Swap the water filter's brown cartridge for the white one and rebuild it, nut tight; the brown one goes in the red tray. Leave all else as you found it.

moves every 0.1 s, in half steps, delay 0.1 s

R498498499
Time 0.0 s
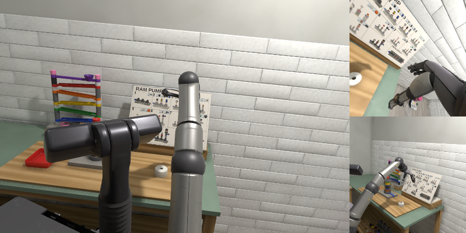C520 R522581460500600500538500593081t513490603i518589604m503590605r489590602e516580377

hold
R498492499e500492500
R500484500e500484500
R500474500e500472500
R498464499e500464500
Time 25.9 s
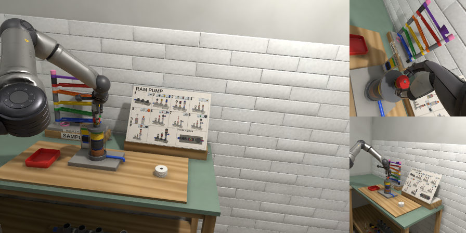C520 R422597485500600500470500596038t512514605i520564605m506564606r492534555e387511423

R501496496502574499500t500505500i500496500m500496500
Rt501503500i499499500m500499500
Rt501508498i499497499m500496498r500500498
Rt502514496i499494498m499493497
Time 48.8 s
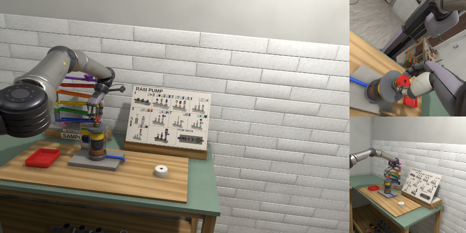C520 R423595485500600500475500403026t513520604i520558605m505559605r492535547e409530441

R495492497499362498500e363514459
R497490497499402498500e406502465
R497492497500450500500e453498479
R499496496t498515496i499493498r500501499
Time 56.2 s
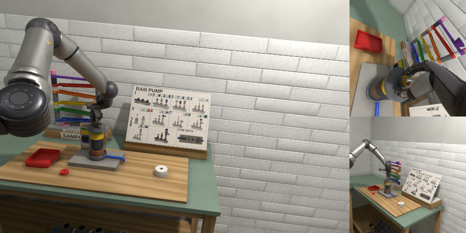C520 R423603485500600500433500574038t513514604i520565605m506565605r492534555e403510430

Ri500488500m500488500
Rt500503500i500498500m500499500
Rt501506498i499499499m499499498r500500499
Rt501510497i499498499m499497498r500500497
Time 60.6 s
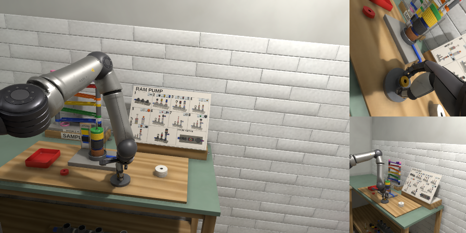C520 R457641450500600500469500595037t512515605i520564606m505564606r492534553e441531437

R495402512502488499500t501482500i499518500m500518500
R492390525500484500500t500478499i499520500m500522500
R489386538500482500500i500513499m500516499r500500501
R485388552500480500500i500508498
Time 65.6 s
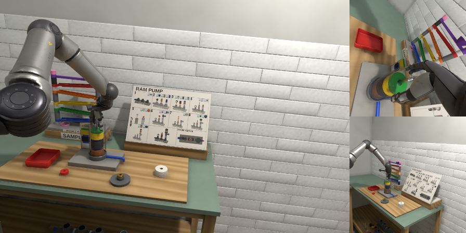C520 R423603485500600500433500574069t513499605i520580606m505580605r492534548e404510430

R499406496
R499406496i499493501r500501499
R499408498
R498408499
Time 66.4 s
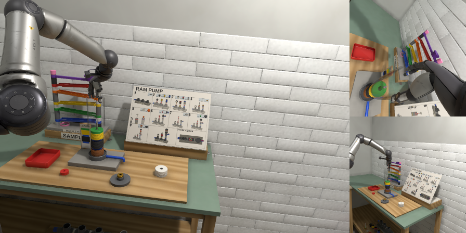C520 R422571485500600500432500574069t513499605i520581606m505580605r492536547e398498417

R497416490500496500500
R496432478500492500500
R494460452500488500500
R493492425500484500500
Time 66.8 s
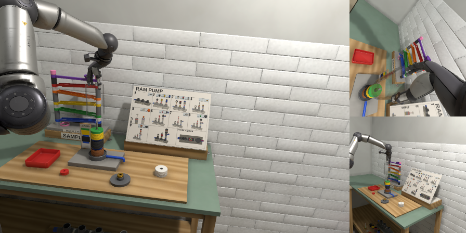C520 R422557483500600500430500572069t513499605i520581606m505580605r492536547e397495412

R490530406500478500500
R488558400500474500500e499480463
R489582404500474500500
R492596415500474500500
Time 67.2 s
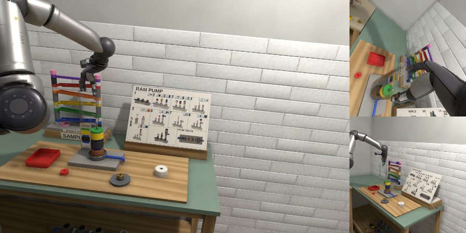C520 R421563467500600501422500562069t513499605i520581606m505580605r492536547e396491405

R493608427498474501500
R492614438498474499500
R493618450498474499500
R493622458499472498500t499517501
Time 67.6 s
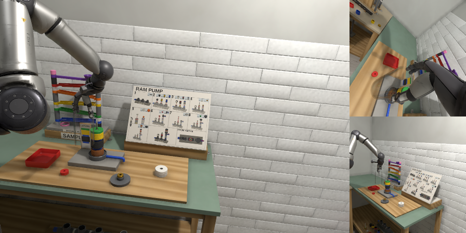C520 R420583455500600500413500549069t513499605i520581606m505580605r492536547e399491407

R496624468500472500500
R498622476500474500500
R498608486500478500500
R498592492500482500500
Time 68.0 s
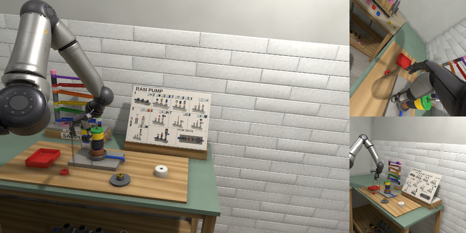C520 R419605450500600500406500534069t512499605i520581606m505580605r492536547e406499421

R497568495502488499500
R499548496t501513501i499494501m500493500
R499524498t500504500i500498500m500498500
Rt500499500i500501500m500501500
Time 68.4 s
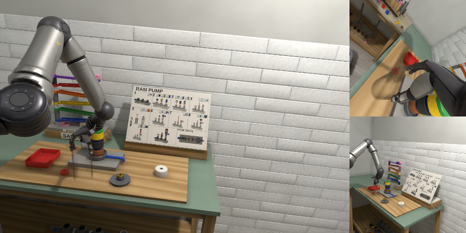C520 R419617449500600500404500527069t512499605i520581606m505581605r492536547e411508430

Rt500498500i500502500m500502500
Rt500497500i500503500m500503500
hold
Ri500501500
Rt500499500m500502500r500499504
Rt501499500i500501500r500498505
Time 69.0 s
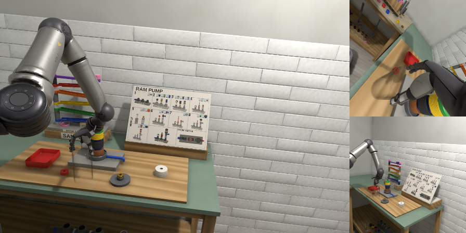C520 R419618449500600500404500527077t512495604i520584606m505584605r492536547e412509430

Rt501499500r500498506
Rr500499505
Rt500499500
Rr500500502
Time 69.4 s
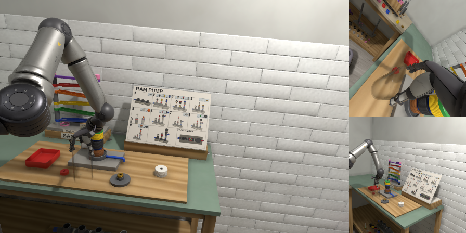C520 R419618449500600500404500527079t513494604i520586606m505585605r492533554e412509430

hold
R498496499t500497499i500503499m500503500
R498474499
R498448501498504501500
R501418512487522505500
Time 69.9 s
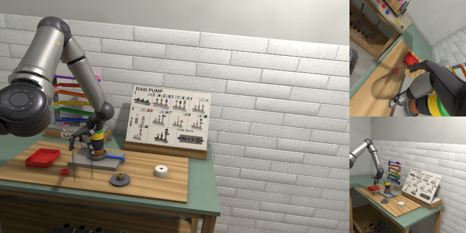C520 R419615449500600500404500528081t512491604i520588605m505588605r492534555e411508430

R507398527476544510500
R516394552467562517500
R523398572464570522500t500508501i500496501m500496500
R532414591465572526500t500509501i500495501m500495500
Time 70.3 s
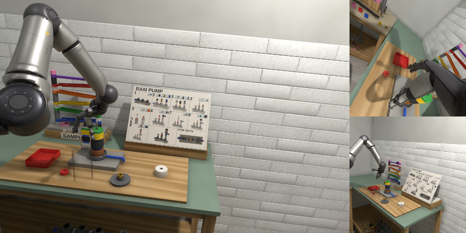C520 R421598455492599487415500552081t512490603i520588605m505588605r492534555e407500423

R539430599468572529500i500495501m500495500
R545462600473568530500i500496500m500495500
R549492591479566530500t500501500i500496500m500495500
R548538572482564534500t500501500i500499500m501500500e577548542
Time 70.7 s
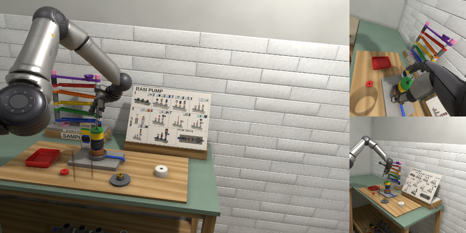C520 R427587472467592477444500583070t512499604i520581606m505582605r492534555e412502425

R547576552486566535500t500506501m500498500
R540604533489566538500t500501500i500499500m500499500
R533612522493566537500t500499500
R522596515496556530500
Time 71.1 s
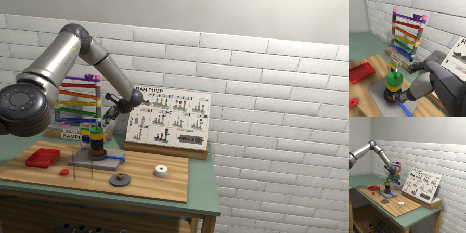C520 R434600482441580488480500598065t512502605i520580606m505580605r492534555e425511432

R515572510500542523500
R507540504501524512500
R501518502
hold
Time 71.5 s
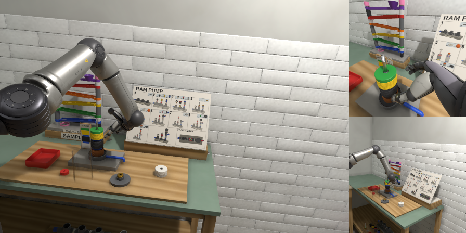C520 R437612484429571502504500600067t512500605i520579606m505579605r492534555e435521435

hold
R499498498
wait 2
R485512498
R471524499
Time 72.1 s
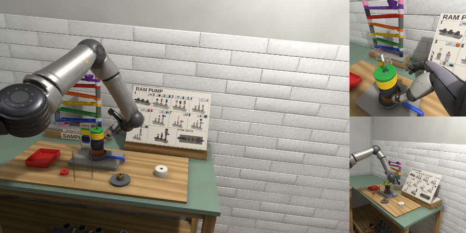C520 R437612485430571503504500600067t512500605i520579606m505579605r492534555e436521436

R459538500
R454542500
R454544500
R456542499
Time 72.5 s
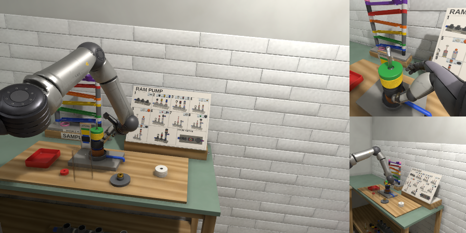C520 R431618485430571503504500600067t512500605i520579606m505579605r492534555e434524437

R465534499
R473524499
R484512500
hold
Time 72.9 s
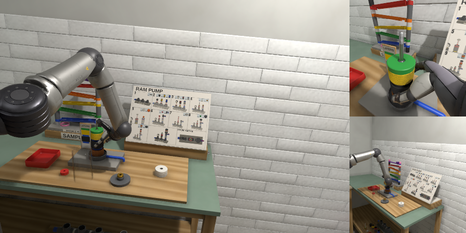C520 R424625485430571503504500600067t512500605i520579606m505579605r492534555e433529439

hold
Rt500504500i500498500m500496500
Rt500511500i500490500m500488500
R499500498t500511500m500488500
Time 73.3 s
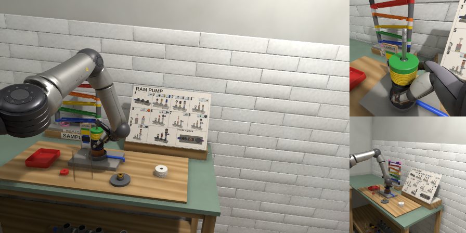C520 R424625485430571503504500600066t512500605i520579606m505579605r492534555e433529439

Rt500510500i500491500m500493500
Rt500501500i500502500m500499500
Rt501507500i499500500m500497499r500500499
Rt501514499i499497500m500493499r500500497
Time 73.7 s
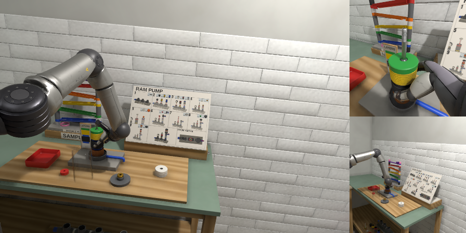C520 R424625485430571503504500600053t513506605i520572606m505571606r492534555e433529439

R498498499t501516498i499494499m500492498
Rt500516498i500493499m500491498
Ri500492499m500490498r500500498
Ri500493500r500500498
Rt500516498r500500498
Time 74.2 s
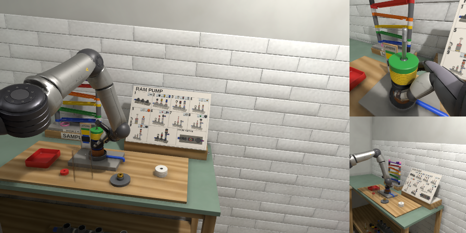C520 R423625485430571503504500600050t513508604i520571605m505571605r492534551e433529439

hold
Rr500500498
R499494498
R499474498
R499450498r500501499
R498426499
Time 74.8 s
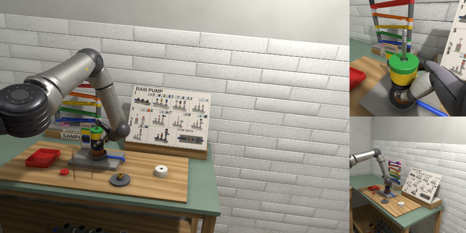C520 R424624485430571503504500600050t512508604i520571606m505571605r492534549e432528439

R497414497
R499408498
R499408498r500501499
R499408498
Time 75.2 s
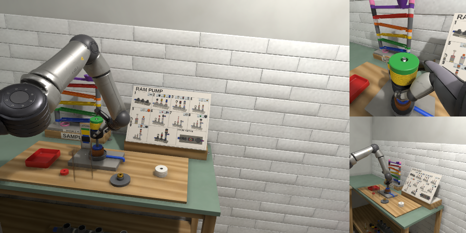C520 R423611485430571503504500600050t512508604i520571606m505571605r492535548e430517435

R498408499
R499408498
R502410499500502500500
R519426501500504500500
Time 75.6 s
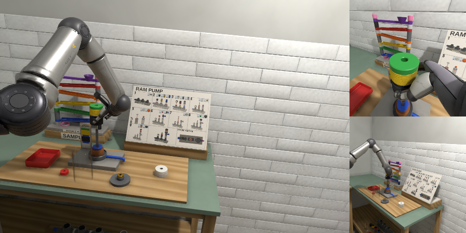C520 R423595485430571503504500600050t512508604i520571606m505571605r492535547e425506428

R538450504501508502500
R569486509501510502500t502516499r499501500
R591520515500514500500
R602550517500514500500
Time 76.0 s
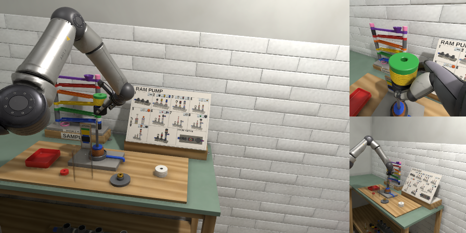C520 R429585486430571506508500600050t512508604i520571606m505571605r492536547e426502424

R602568517500516500500
R595580514500516500500
R588588512500516500500
R579596510499516498500
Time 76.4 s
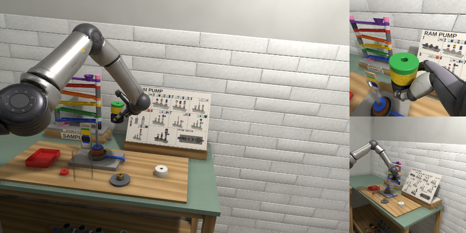C520 R448596490430570512517500599050t512508605i520571606m505571605r491536547e437512430

R573602510501516498500
R564608508501516498500
R556612508502516499500
R543616505500516500500
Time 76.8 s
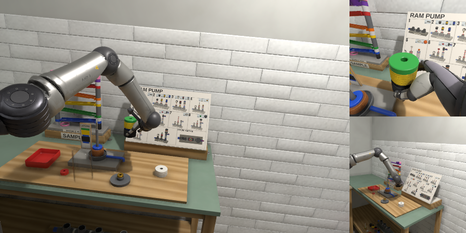C520 R461614492432571518526500597050t512508605i520571606m505571605r491536547e448528433

R534616503500518500500
R523604500500516500500
R514586498501512498500
R506564498501508498500
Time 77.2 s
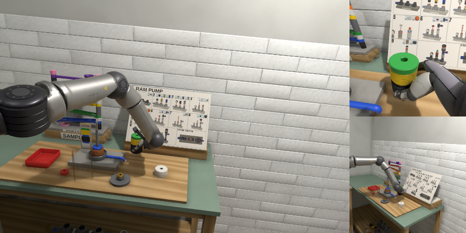C520 R468635494433571525535501594050t512508605i520571606m505571605r491536547e455547433

R499546498t501512499i500495500m500493499
R498526499500502500500t500504500i500498500m500498500
Rt500499500i500501500m500501500
Rt500498500i500502500m500502500
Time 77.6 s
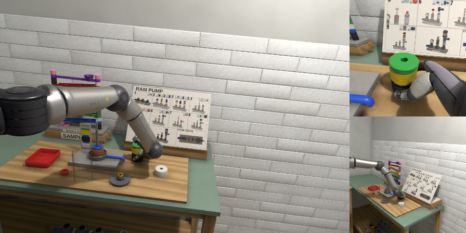C520 R469645494435571527538500592051t513508605i520571606m505571605r491536547e456556433

Rt500497500i500504500m500503500
Rm500503500
Rt500498500i500502500
Rr500499504
hold
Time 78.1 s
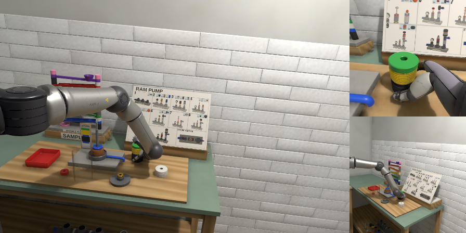C520 R469645494435571527539500592058t513504605i520575606m506575605r491536547e455556433

Rr500499504
Rr501499504
Rr501499504
R501494498t500496500i500504500m500504501
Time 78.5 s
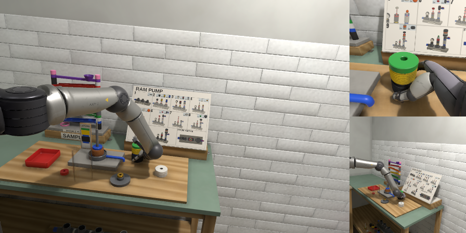C520 R469645494435571527539500592059t513504605i520575606m506575605r492535553e455556433

R513482493m500504501r500499502
R529466484m500503500
R542450479
R550440477
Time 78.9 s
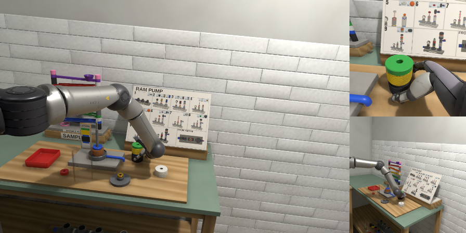C520 R472642492435571527539500592066t513500605i520579606m506579606r492534555e456554432

R547434475499496498500
R540428477499494496500e513450488
R507422480498488494500
R473414484497484495500
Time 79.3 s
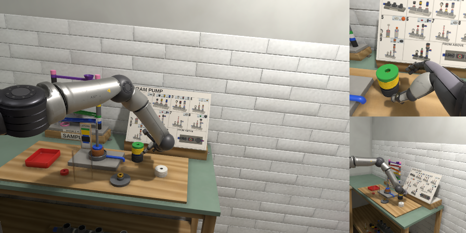C520 R480630488435572525536500593066t513500605i520579606m506579605r492534555e459546430

R435414488496482493500
R411422490497480490500
R393436493497480490500
R385452495497478490500
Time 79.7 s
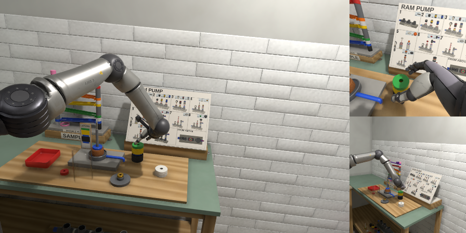C520 R469616486437575517526500597067t513500605i520579606m506579605r492534555e452531432

R379472497497478490500
R377490497497478490500
R382512498497480490500
R394530497500482492500
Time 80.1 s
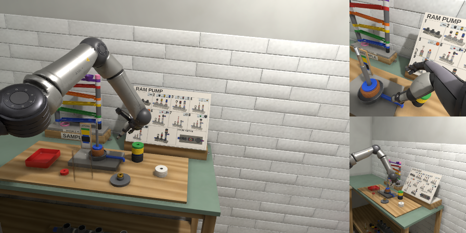C520 R448612485440579508514500599067t513500605i520579606m506579605r492534555e438520434

R420538496500486494500
R447536495499490496500
R472524497499494496500
R487510497499496498500
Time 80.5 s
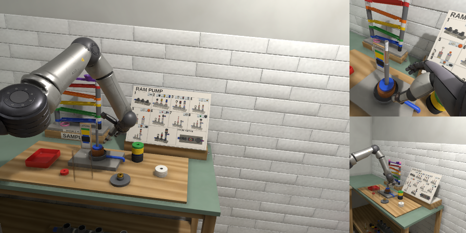C520 R435618485442582503505500600067t513500605i520579606m506579605r492534555e431521436

hold
R498498499
hold
hold
R489514499
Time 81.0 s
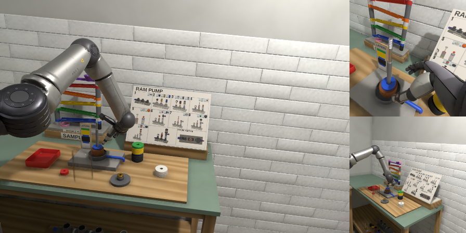C520 R434619485443582502504500600067t513500605i520579606m506579605r492534555e430522437

R477530500
R467544500
R463550499
R461550500
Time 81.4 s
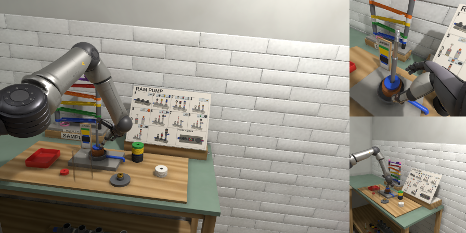C520 R430625485443582502504500600067t513500605i520579606m506579605r492534555e430524438

R463548499
R469538500
R477528500
R487514497
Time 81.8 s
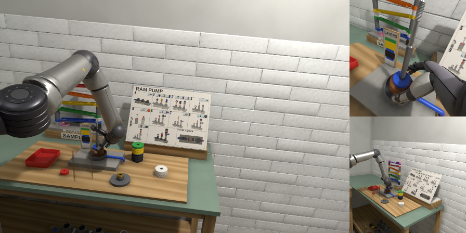C520 R424633485443582502504500600067t513500605i520579606m506579605r492534555e428531441

hold
R498500499
Rt500503500i500497500m500496500
Rt500510500i500489500m500488500
Rt500510500m500488500
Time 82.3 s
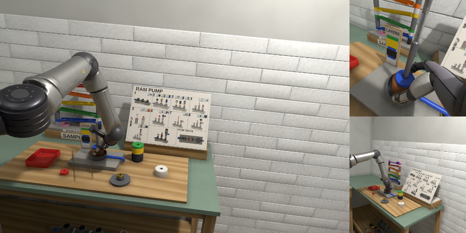C520 R423635485443582502504500600065t513500605i520578606m506578605r492534555e428532441

Rt500510500i500490500m500495500
Rt500500499i499502500m500500499
Rt500506500i499500500m500497499r500501498
Rt501511500i499497500m500494499r500500497
Rt501512500i500495500m500493499
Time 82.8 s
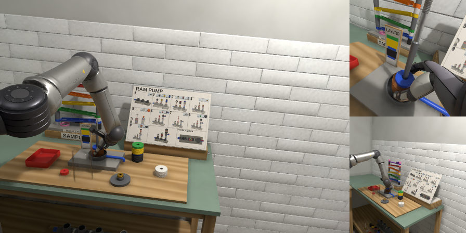C520 R423635485443582502504500600052t513507605i520572606m506571605r492534554e428532441

Rt501513499i500492499m500491499r500500498
Rr500500498
Rt500513499r500500498
Rr500500498
Rt500514499i499494500r500500498
hold
R499494498r500501498
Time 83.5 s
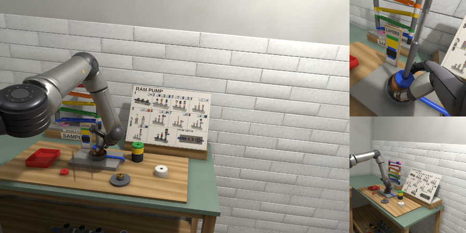C520 R423635485443582502504500600050t513507605i520570605m506570605r492534550e428532441

R499474498
R499448498
R499422496
R497410497t501514499r500501499
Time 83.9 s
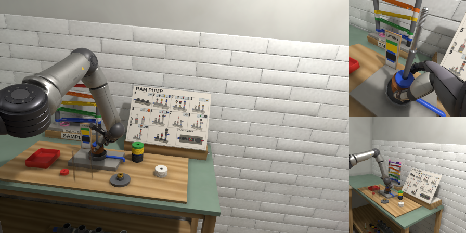C520 R423630485443582502504500600050t512507605i520570606m506570605r492535548e427529440

R499404496
R499404498
R499402498
R499402498
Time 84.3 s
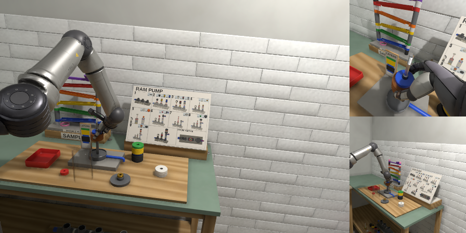C520 R423613485443582502504500600050t513508605i520570606m506570605r492536547e425516435

R499404496
R499404496
R498404499
R496406499500498500500
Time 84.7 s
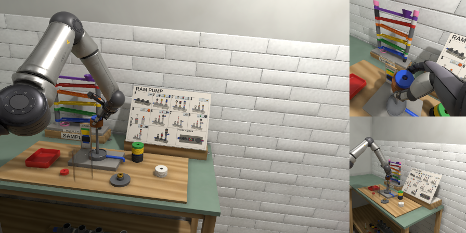C520 R423596485443582502504500600050t513507605i520570606m506570605r492536547e422504427

R481416497500492500500
R459432492500484500500
R424464487500476500500
R398498483500472500500
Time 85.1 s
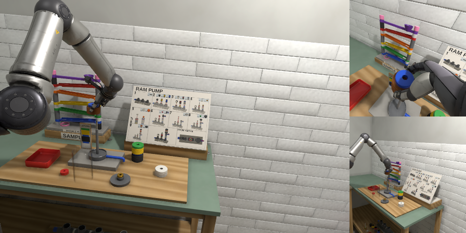C520 R419582484443582499498500600050t513507605i520570606m506570605r492536547e417496419

R383530481500468500500
R381552480501468502500
R385568480501466502500
R390576481500466500500
